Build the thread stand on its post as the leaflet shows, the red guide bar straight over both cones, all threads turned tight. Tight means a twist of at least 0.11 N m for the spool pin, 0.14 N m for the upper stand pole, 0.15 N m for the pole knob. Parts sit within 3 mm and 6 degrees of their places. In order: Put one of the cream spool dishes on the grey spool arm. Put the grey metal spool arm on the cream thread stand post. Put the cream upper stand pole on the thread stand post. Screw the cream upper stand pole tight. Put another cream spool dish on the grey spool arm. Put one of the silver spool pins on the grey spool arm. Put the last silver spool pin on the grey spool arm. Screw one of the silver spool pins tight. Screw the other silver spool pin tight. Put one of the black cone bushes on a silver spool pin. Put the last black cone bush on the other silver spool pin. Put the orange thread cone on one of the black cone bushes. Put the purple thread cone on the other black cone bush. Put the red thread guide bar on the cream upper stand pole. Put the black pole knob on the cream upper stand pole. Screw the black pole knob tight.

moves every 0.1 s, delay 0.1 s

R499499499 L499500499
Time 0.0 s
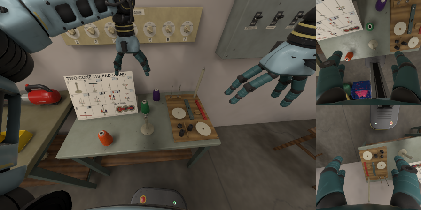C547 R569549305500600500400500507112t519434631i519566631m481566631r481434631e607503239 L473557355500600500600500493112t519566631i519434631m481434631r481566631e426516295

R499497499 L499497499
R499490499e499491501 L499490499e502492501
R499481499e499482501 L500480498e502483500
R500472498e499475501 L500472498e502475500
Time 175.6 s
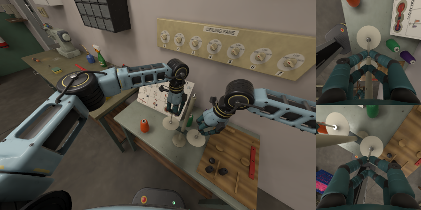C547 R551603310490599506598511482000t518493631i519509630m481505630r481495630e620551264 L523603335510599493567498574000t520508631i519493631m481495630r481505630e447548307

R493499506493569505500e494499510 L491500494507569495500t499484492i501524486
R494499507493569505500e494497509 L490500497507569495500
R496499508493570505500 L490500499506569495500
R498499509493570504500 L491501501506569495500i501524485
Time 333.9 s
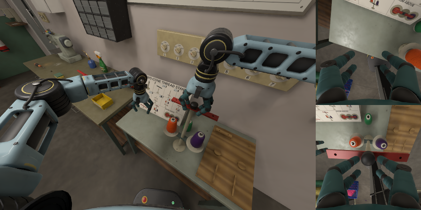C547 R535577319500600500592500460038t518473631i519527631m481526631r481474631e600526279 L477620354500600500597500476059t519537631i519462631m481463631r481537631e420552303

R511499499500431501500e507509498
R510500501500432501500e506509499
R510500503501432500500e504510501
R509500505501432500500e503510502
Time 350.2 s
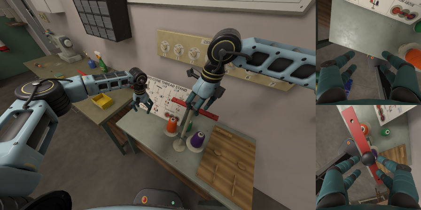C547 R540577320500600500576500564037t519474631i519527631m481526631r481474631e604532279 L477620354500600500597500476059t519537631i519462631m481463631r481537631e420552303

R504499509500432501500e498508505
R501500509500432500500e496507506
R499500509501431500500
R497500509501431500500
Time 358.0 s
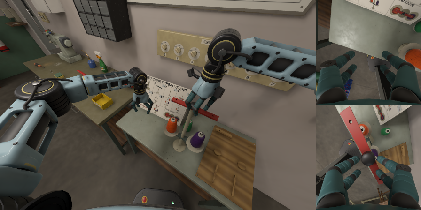C547 R540577320499600500579501562037t519473631i519527631m481526631r481474631e604532279 L477620354500600500597500476059t519537631i519462631m481463631r481537631e420552303

R504499506500453500500
R502499503500475500500
R500499500
hold
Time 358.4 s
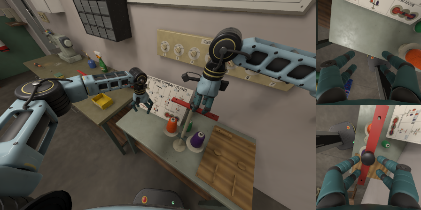C547 R542577322500600499529501596037t519473631i519527631m481526631r481474631e604534279 L477620354500600500597500476059t519537631i519462631m481463631r481537631e420552303

hold
hold
Rt500512500i500488500m500488500r500512500
hold
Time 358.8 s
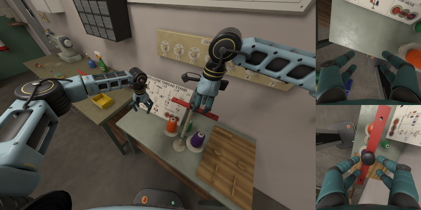C547 R542577322500600499527501596037t519474631i519527631m481526631r481474631e604534280 L477620354500600500597500476059t519537631i519462631m481463631r481537631e420552303

Rt500506500i500494500m500494500r500506500
Rt500505497i500490496m500492496r500508496
Rt500514493i500476489m500482490r500519490
R500500499t500522489i500465481m500471483r500529483
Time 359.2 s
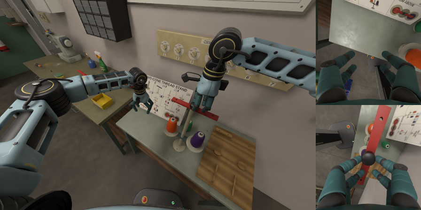C547 R542577322500600499527501596026t519479631i519521632m481515630r481485630e604534280 L477620354500600500597500476059t519537631i519462631m481463631r481537631e420552304

R499499497500510500500i500467482m500477486r500524486
R498499494500529500500t500523490i500466482m500482490r500518490
R496499492500546500500
R495499491500555500500
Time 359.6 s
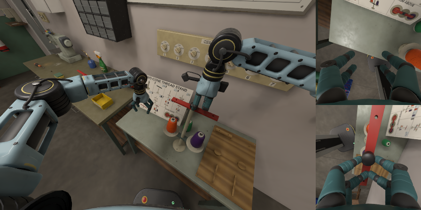C547 R541577321500600499545501590023t519481630i519520631m481505625r481495625e604533279 L477620354500600500597500476059t519537631i519462631m481463631r481537631e420552303

R493499492500557500500e498492499
R492499493500558500500e496491500
R491499495500558500500e494490501
R491499496500559500500e493491502
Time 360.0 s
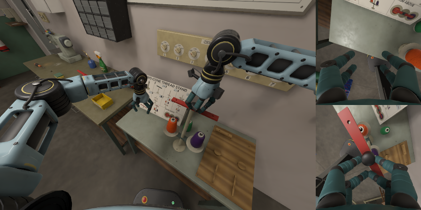C547 R539578319500600500591500542023t519481630i519520631m481505626r481495626e604531279 L477620354500600500597500476059t519537631i519462631m481463631r481537631e420552303

R491499498500553500500e493492502
R493499499500542500500
R495499499500532500500
R496499499500526500500
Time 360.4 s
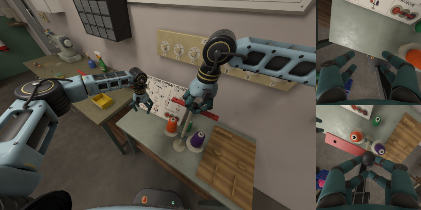C547 R536577319500600500599500484023t519481630i519520631m481505626r481495626e602528279 L477620354500600500597500476059t519537631i519462631m481463631r481537631e420552303

R496499500500525500500
R496499500500524500500
R497498500500525500500
R497498500500524500500
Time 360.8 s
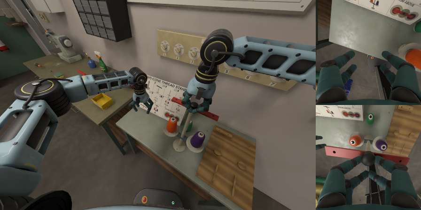C547 R535577319500600500590500456023t519481630i519520631m481505626r481495626e601527279 L477619354500600500597500476059t519537631i519462631m481463631r481537631e420552303

R497498501500524500500
R497499501500524500500
R497499501501525500500e495493501
R497499501501525500500
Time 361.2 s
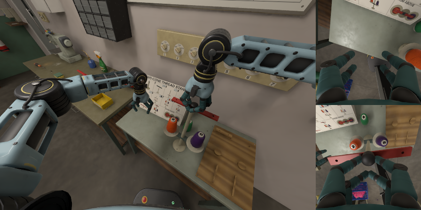C547 R534577320500600500573500432023t519481630i519520631m481505626r481495626e600526280 L477619354500600500597500476059t519537631i519462631m481463631r481537631e420552303

R497498501500525500500
R498498502500524500500
R498499502500524499500
R498499502500524499500
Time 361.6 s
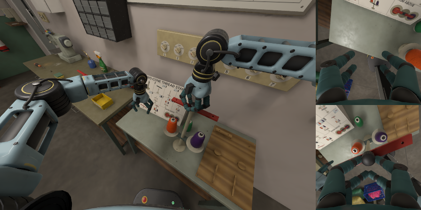C547 R533578321499600500551500414023t519481630i519520631m481505626r481495626e598524280 L477620354500600500597500476059t519537631i519462631m481463631r481537631e420552303

R498498502500525500500
R499498502500525500500
R499498502501522500500
R499498501501517499500
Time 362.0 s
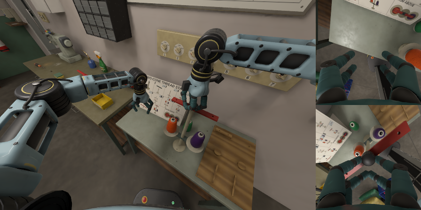C547 R532578322500600500524500403023t518481630i519520631m481505626r481495626e597523280 L477620354500600500597500476059t519537631i519462631m481463631r481537631e420552303

R499498500500512500500
R500498500500509500500
R500499498500498500500
hold
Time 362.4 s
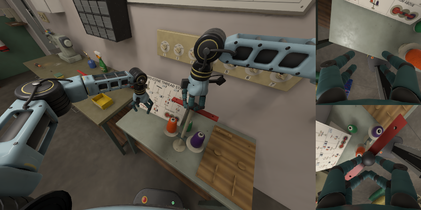C547 R532578323500600500510500401023t518481630i519520631m481505626r481495626e597523280 L477620354500600500597500476059t519537631i519462631m481463631r481537631e420552303

hold
hold
hold
R500499499500503500500
R500499499500506500500
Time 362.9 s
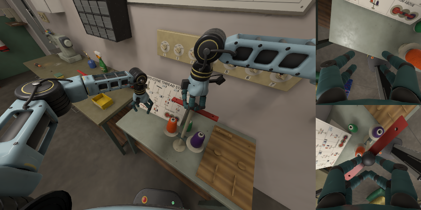C547 R532578323500600500515500401023t518481630i519520631m481505626r481495626e597523280 L477620354500600500597500476059t519537631i519462631m481463631r481537631e420552303

R500499500500509500500
R500499500500510500500
R500499500501510500500
R500499498500499500500t501522491i499465481r500518489
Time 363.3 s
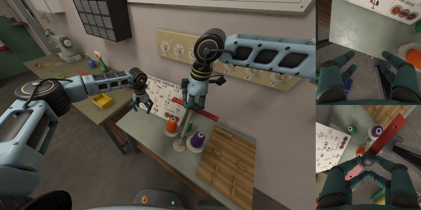C547 R532578323500600500507500400023t518481630i519520631m481505626r481495626e597523280 L477620354500600500597500476059t519537631i519462631m481463631r481537631e420552303

hold
hold
hold
hold
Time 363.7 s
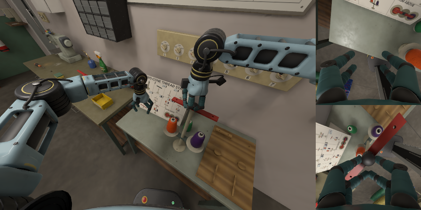C547 R532578323500600500508500400023t519481630i519520631m481505626r481495626e597523280 L477620354500600500597500476059t519537631i519462631m481463631r481537631e420552303

R500499499500503500500
R500499500500506500500
R500499500500507500500
R500499500500507500500
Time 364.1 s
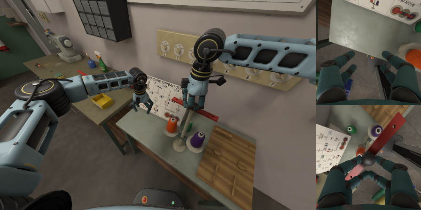C547 R532578323499600500505500400023t519481630i519520631m481505626r481495626e597523281 L477620354500600500597500476059t519537631i519462631m481463631r481537631e420552303

R500499499500505500500
hold
hold
hold
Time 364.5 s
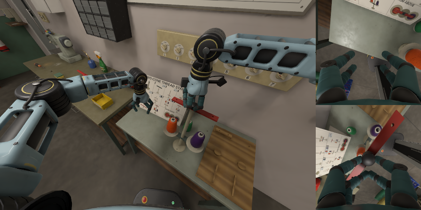C547 R532578323499600500500500400023t518481630i519520631m481505626r481495626e596523281 L477620354500600500597500476059t519537631i519462631m481463631r481537631e420552303

R500500499t500511496i500481492m500491495r500510495
Rt500501500i500501500m500499500r500499500
Rt500498500i500502500m500502500r500498500
Rt500496500i500504500m500504500r500496500
R500499498t500491500i500508500m500514502r500486502
R500498498t500489501i500509500m500517504r500483504
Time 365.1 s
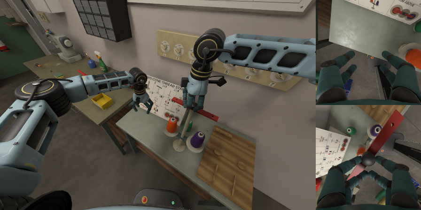C547 R532578324499600500500500400030t518477630i519523631m481508626r481492626e596523281 L477620354500600500597500476059t519537631i519462631m481463631r481537631e420552303

R500491498t500495501i500505500m500517504r500483504
R500484498m500512503r500489503
R503474495r500493501
R507469489m500504501
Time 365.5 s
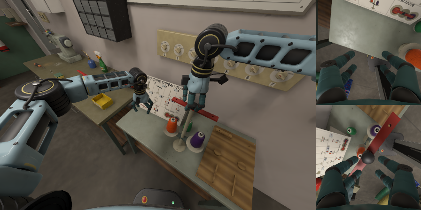C547 R532575323499600500499500400043t518471631i519529631m481526630r481474631e596522280 L477620354500600500597500476059t519537631i519462631m481463631r481537631e420552303

R518475475
R528486462m500502500
R535495452r500499500
R538499449m500501500e539509460
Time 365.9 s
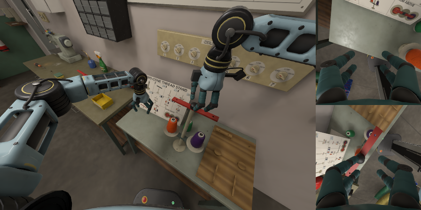C547 R539567315499600500499500400042t518471631i519529631m481528631r481472631e602520275 L477620354501600500597499476059t519537631i519462631m481463631r481537631e421552303

R538500448
R536500450
R530500458
R522500469
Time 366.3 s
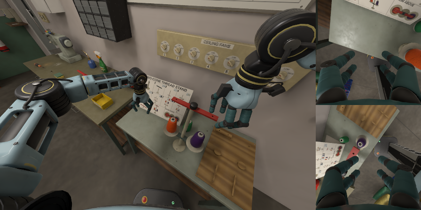C547 R552567298499600501499501400042t518471631i519529631m481529631r481471631e615524260 L477620354500600500597500476059t519537631i519462631m481463631r481537631e420552304

R513500481
hold
hold
hold
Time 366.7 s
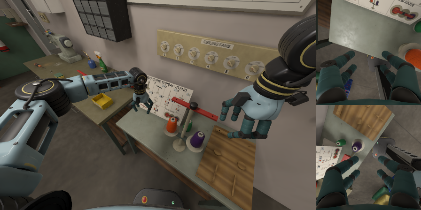C547 R556567292499600500499500400042t518471631i519529631m481529631r481471631e620529253 L477620354500600500597500476059t519537631i519462631m481463631r481537631e420552304

hold
hold
hold
hold
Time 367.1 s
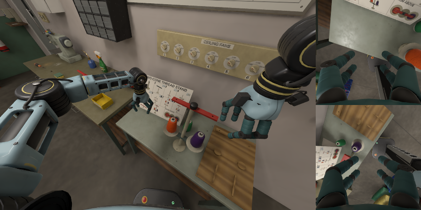C547 R557567292499600500499500400042t518471631i519529631m481529631r481471631e620529253 L477620354500600500597500476059t519537631i519462631m481463631r481537631e420552304

hold
hold
hold
hold
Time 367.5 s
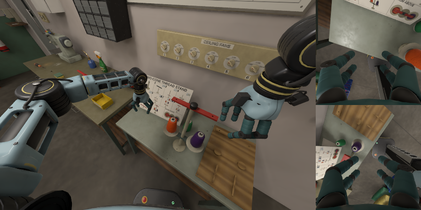C547 R557567292499600500499500400042t518471631i519529631m481529631r481471631e620529253 L477620354500600500597500476059t519537631i519462631m481463631r481537631e420552304

done
